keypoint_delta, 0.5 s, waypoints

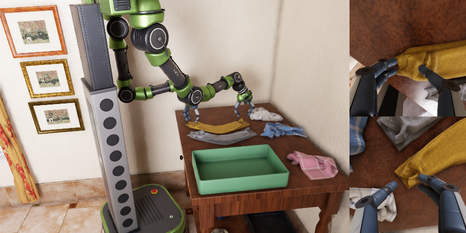R 386 710 1460, 1 100 0, -100 1 7, 43, tips 0 -31 145, 12 30 147, -12 29 146. L 68 749 1496, 0 100 0, 71 0 -70, 44, tips 0 31 146, 12 -30 147, -12 -30 147. Base. Camera 1542, -2 43 90, 100 5 0

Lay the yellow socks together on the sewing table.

R482439373504500493496500505t500500500i500500500m500501500 L499481496509501507487500494t500499500i500500500m500500500 B500500500
